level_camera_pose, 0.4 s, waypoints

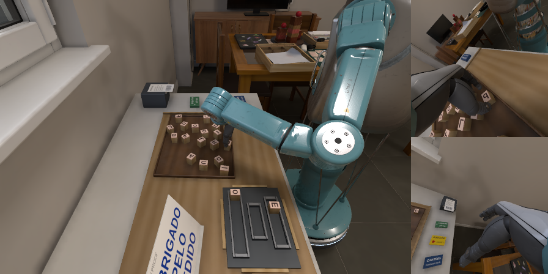R 120 106 927, 0 100 0, -84 0 54, 96, tips 15 -12 123, 21 106 124, 4 106 125. L 76 493 587, 0 100 0, -32 0 -95, 24, tips 15 -20 124, 15 -74 126, 6 -44 74. Base. Camera 555, 0 64 77, 100 1 0
R530527482500600500416500554096t500500500i500500500m500500500 L519623397500600500468500405024t500500500i500500500m500500500 B500500500

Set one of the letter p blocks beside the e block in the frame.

L519628397500600500467500406011t500492500i500511499
